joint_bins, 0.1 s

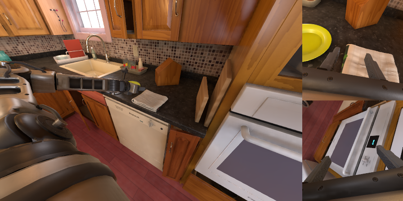R joints 151 87 -111 66 -55 114 -147, 341 -515 1230, 34 62 -71, 42 57 71, 110. L joints 21 94 -41 109 -160 22 77, 508 481 1002, 88 10 -46, 11 -99 0, 60. Torso joints 432. Head 39 36. Camera 108 55 1321, 63 51 -59, 63 -78 0

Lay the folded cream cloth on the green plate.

128 128 128 128 128 128 128 255 128 117 129 125 125 133 123 140 128 128 128
